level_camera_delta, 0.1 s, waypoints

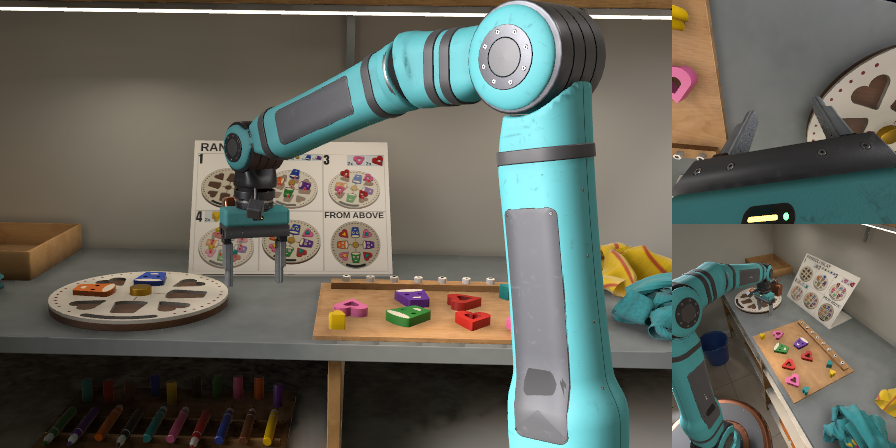R -135 338 1254, -1 100 0, -94 -1 -34, 77. Camera 404, 0 19 98, 100 -2 0

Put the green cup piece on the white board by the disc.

R590500480500491499500
